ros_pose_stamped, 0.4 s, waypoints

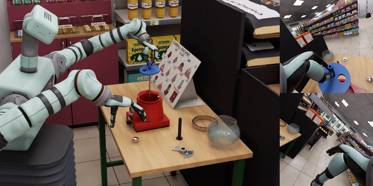R 469 -306 411, 19 12 -97, 96 16 21, 81, tips 13 -10 103, 18 89 104, 3 90 105. L 504 441 324, -7 -41 -91, -93 35 -8, 3, tips 13 -28 103, 13 -50 104, 6 -37 56. Base. Camera 590 -1439 1037, -7 90 -42, 100 7 0
right_pose: {position: {x: 0.4685, y: -0.3064, z: 0.4110}, orientation: {x: 0.640, y: 0.760, z: 0.110, w: 0.034}}
right_gripper: {position: 0.0806}
right_thumb: {thumb_x: 0.0127, thumb_y: -0.0105, thumb_z: 0.1033}
right_index: {index_x: 0.0178, index_y: 0.0891, index_z: 0.1042}
right_middle: {middle_x: 0.0034, middle_y: 0.0897, middle_z: 0.1052}
left_pose: {position: {x: 0.5042, y: 0.4408, z: 0.3237}, orientation: {x: 0.548, y: -0.809, z: 0.152, w: 0.148}}
left_gripper: {position: 0.0028}
left_thumb: {thumb_x: 0.0128, thumb_y: -0.0282, thumb_z: 0.1034}
left_index: {index_x: 0.0132, index_y: -0.0498, index_z: 0.1045}
left_middle: {middle_x: 0.0057, middle_y: -0.0374, middle_z: 0.0558}
base: {forward: 0.0000, left: 0.0000, turn_left: 0.000}

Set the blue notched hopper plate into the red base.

right_pose: {position: {x: 0.4686, y: -0.3062, z: 0.4111}, orientation: {x: 0.640, y: 0.760, z: 0.111, w: 0.034}}
right_thumb: {thumb_x: 0.0126, thumb_y: -0.0103, thumb_z: 0.1033}
right_index: {index_x: 0.0178, index_y: 0.0890, index_z: 0.1043}
right_middle: {middle_x: 0.0034, middle_y: 0.0896, middle_z: 0.1053}
left_pose: {position: {x: 0.5045, y: 0.4403, z: 0.3164}, orientation: {x: 0.553, y: -0.806, z: 0.149, w: 0.150}}
left_gripper: {position: 0.0000}
left_thumb: {thumb_x: 0.0139, thumb_y: -0.0323, thumb_z: 0.1028}
left_index: {index_x: 0.0131, index_y: -0.0468, index_z: 0.1037}
left_middle: {middle_x: 0.0057, middle_y: -0.0371, middle_z: 0.0555}
base: {forward: 0.0000, left: -0.0003, turn_left: 0.000}
